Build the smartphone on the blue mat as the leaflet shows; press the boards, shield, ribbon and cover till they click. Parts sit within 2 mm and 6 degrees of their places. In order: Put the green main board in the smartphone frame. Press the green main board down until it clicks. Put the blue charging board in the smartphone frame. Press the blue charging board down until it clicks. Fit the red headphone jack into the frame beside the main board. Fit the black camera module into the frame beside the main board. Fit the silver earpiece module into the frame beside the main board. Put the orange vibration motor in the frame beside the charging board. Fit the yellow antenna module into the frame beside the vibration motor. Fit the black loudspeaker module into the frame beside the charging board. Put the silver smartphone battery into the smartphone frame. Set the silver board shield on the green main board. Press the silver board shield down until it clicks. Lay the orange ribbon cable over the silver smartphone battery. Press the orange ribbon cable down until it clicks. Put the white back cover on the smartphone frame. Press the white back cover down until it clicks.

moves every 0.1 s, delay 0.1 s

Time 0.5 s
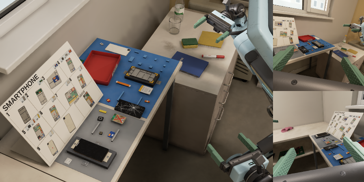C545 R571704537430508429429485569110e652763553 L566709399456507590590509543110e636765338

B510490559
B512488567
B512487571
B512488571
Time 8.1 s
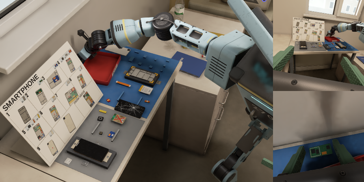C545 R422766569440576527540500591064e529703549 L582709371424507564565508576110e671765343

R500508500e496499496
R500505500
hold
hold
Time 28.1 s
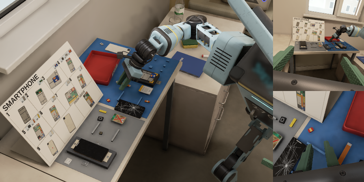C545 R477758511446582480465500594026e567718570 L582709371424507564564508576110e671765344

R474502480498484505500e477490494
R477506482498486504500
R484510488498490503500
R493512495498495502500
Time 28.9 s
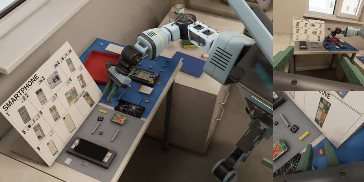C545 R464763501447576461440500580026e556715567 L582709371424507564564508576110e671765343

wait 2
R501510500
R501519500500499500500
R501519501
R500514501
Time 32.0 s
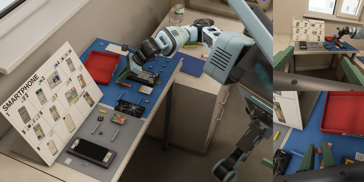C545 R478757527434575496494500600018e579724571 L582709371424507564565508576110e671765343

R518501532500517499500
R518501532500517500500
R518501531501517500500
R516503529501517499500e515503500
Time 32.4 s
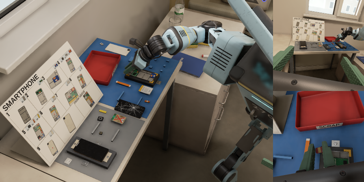C545 R485757541436575513520501598018e588726571 L582709371424507564565508576110e672765344

R514505526500515500500e512502499
R510507518500511500500
R506509509
R501508503
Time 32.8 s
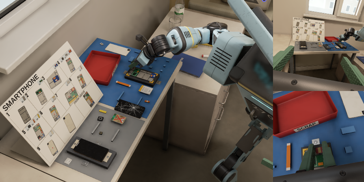C545 R492759552440575527541500591018e594728570 L582709371424507564565508576110e671765343

hold
R500501500
hold
hold
R500502500
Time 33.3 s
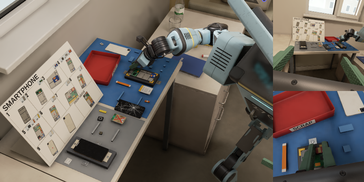C545 R492761553440575527542500591018e595729570 L582709371424507564565508576110e671765343

R501503500
R501503500500501500500
hold
R500501500
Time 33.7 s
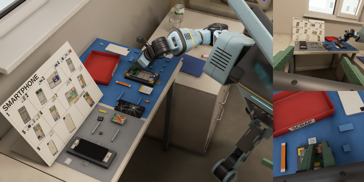C545 R492762553441575528542500591018e595729570 L582709371424507564565508576110e671765343

R499501501
hold
R500501500500500500504
hold
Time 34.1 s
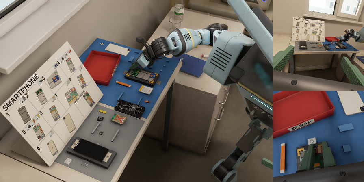C545 R492763553441575528542500591018e595729570 L582709371424507564565508576110e671765343

hold
R500496500
R500493500
R500494500
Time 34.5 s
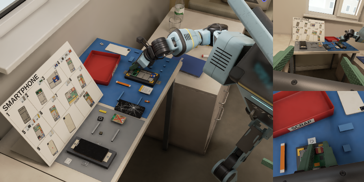C545 R492762553441575528543500591022e595729570 L582709371424507564565508576110e671765343

hold
hold
hold
R497494493500499500500
R494489483
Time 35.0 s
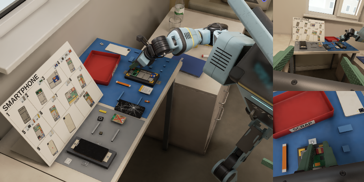C545 R492761553441575528542500591022e595729570 L582709371424507564565508576110e671765343

R490491469500498501500
R486496459500498501500e465496500
R484498452500497501500e457493499
R483499450501497501500e451492496
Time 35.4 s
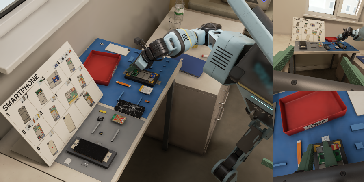C545 R488758541439575526540500592022e585728570 L582709371424507564565508576110e671765344

R483500450501497501500e448490492
R483499450500497501500e446485488
R483500450500497500500e445480486
R483500450500497500500e444475481
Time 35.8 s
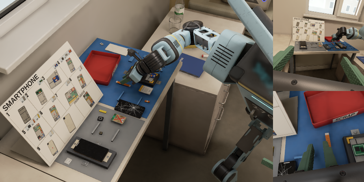C545 R481757519437574525536500593022e563723567 L582709371424507564564508576110e671765344

R484500451500497501500e445467476
R483499450500497501500
R483500451500497501500
R483499450500497501500
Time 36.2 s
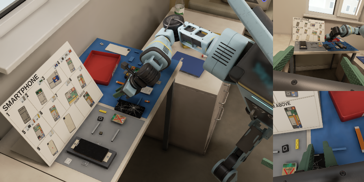C545 R474758498435573523532500595022e538709557 L582709371424507564564508576110e671765344

R484499451500497501500e458456451
R483499451500497501500e465466449
R483499452500497500500
R484499453500497501500
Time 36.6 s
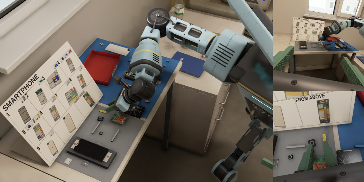C545 R467758476433572520529500596022e520690536 L582709371424507564564508576110e671765344

R487502460500497501500
R489507469
R493510481500498500500
R497512491
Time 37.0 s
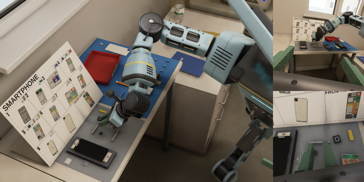C545 R461759459432571518525500597022e512684517 L582709371424507564564508576110e671765344

R499509498
hold
hold
hold
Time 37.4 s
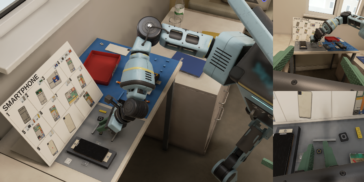C545 R460763456432571517524500597022e511685513 L582709371424507564564508576110e671765344

R499505499
R498511497500501501500
R498515497500502501500
R499515498500502500500
R499511500
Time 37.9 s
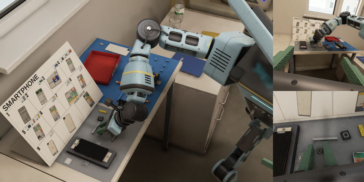C545 R460767455431571518525500597022e510686511 L582709371424507564564508576110e671765344

R500508500
R500504500
hold
hold
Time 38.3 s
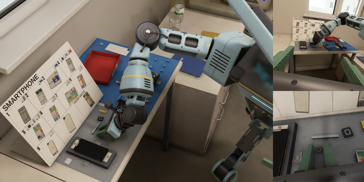C545 R459770455432570519526500596022e509688509 L582709371424507564565508576110e671765344

R500500500
R500498500
R500497500
hold
hold
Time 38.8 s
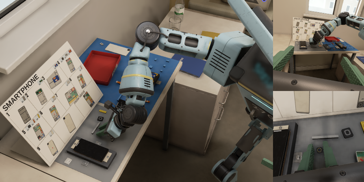C545 R459769455432571519526500596022e509687509 L582709371424507564565508576110e671765344

R500500500500500500490
hold
hold
hold
R500498500
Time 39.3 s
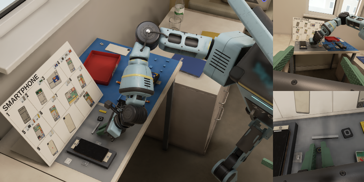C545 R459769455432571519526500596013e509687509 L582709371424507564565508576110e671765344

R500490500
R501480503
R505474514500502500500
R510475528
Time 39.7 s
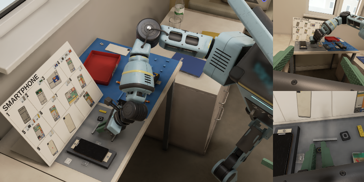C545 R460763457432571519526500596013e510685511 L582709371424507564565508576110e671765344

R514485540500502500500
R516495547500503500500
R517500550500503500500
R517501550500503500500
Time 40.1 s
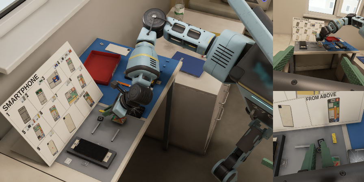C545 R465757474432571521530500595013e517686529 L582709371424507564565508576110e671765344

R517501550500503500500
R517501550500503500500
R517501550500503500500e554556544
R517501551500503500500e558550535
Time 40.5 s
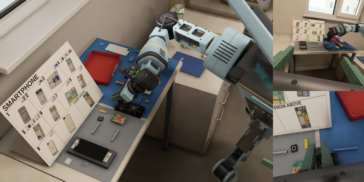C545 R473757496433571524534500594013e533704553 L582709371424507564565508576110e671765344

R517501552501503500500e559540528
R517501551500503500500
R517500552500503500500
R517500551500503500500
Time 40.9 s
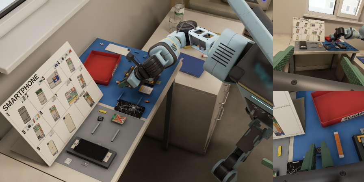C545 R480757519435571526538500593013e558723565 L582709371424507564565508576110e671765344

R515501547501503500500
R513502542501503500500e541504506
R511504534
R509506525500502500500
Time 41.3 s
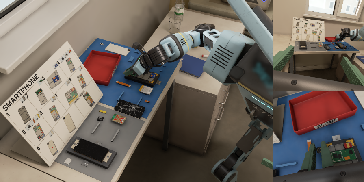C545 R486758538436571529541500591013e580729569 L582709371424507564565508576110e671765344

R505508515
R501509506
hold
R500502500
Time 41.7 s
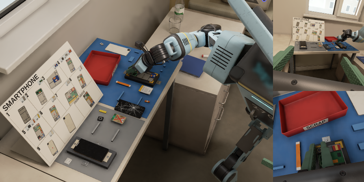C545 R488761544436571530542500591013e588730569 L582709371424507564565508576110e672765344

hold
hold
R501502500
R501504500
R501504500
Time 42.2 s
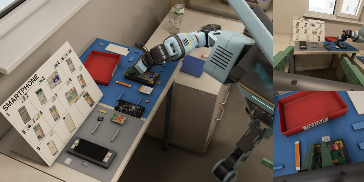C545 R488762544436571530542500591013e588730569 L582709371424507564565508576110e671765344

R500502500
R499501499
R498501499
hold
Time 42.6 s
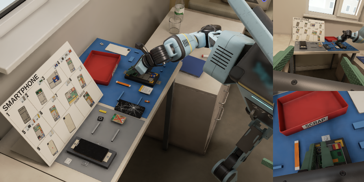C545 R488763544436571530542500591013e588730569 L582709371424507564565508576110e671765344

R500501500500500500504
hold
R500500500
R500496500
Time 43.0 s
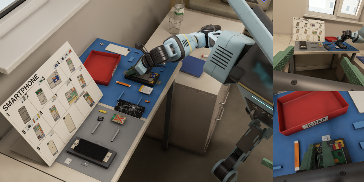C545 R488763544436571530542500591017e588731569 L582709371424507564565508576110e671765344

R500492500
hold
R500498500
hold
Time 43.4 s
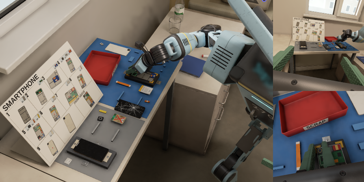C545 R488761544436571530542500591017e587730569 L582709371424507564565508576110e671765344

hold
R496494507500501501504
R491489515500502501500
R484492527500504500500e493494502
R478497537500506500500e490493502
R475500543500507500500
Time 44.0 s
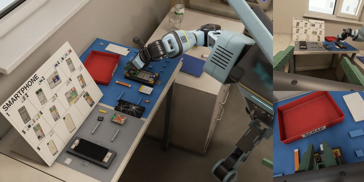C545 R484758550437570532545500589021e586729570 L582709371424507564565508576110e671765344

R474500544500507500500
R474500544500507500500
R474500544501507500500
R474500545501508500500e478493499
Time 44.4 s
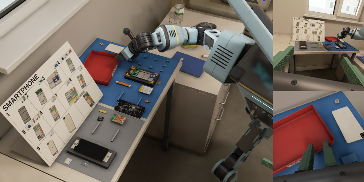C545 R473758568441571538554500584021e580728570 L582709371424507564564508576110e672765344

R474500545500508500500e476490499
R474500546500507500500
R474500546501507500500
R475500543501507500500
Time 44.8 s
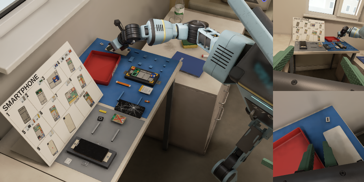C545 R462758588445571544563500578021e569724569 L582709371424507564564508576110e671765343

R476500541501507500500
R479503535500506500500
R483506528500505500500
R490510518501503500500
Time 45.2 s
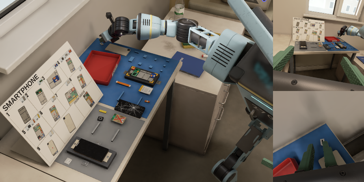C545 R452758605450571549570500571021e556719565 L582709371424507564564508576110e671765343

R495512509501502500500
R498509503
hold
hold
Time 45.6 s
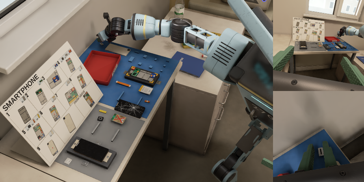C545 R449762610452571551573500568021e550718563 L582709371424507564564508576110e671765343

hold
R500510500500501500500
R500519500500502500500
R500519500
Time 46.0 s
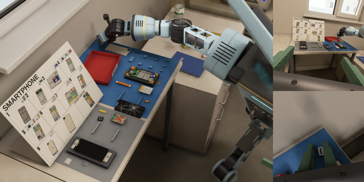C545 R449765610452571552574500568021e550718563 L582709371424507564565508576110e671765343

R500514500500501500500
R500508500
hold
hold
